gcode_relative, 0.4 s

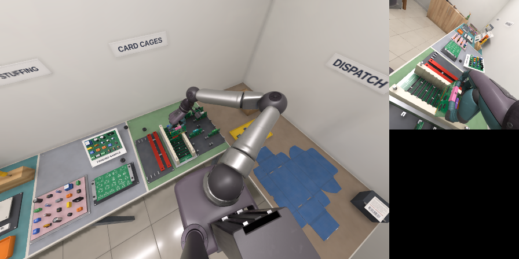R 453 73 171, 0 1 -100, -15 99 1, 22, tips 17 21 107, 17 71 107, 6 45 62, -10 43 56, -22 42 51. Base. Camera 8 128 824, 52 -19 -84, -34 -94 0

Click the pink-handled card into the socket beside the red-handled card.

G91 G1 X-3.6 Y9.3 Z-27.1 A0.0 B0.0 C0.0 S7.2
